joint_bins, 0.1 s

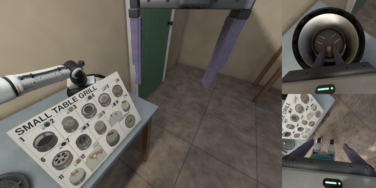R joints 138 16 -99 86 -44 99 -111, 371 -35 418, 0 0 -100, 0 -100 0, 128. L joints 84 41 -96 61 70 -59 47, 693 381 80, 44 15 -88, 32 -95 0, 33. Torso joints 330. Base. Camera 155 9 549, 77 8 -63, 10 -99 0

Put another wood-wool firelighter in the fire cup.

128 128 128 128 128 128 128 255 134 134 131 136 129 120 127 65 128 128 128 128
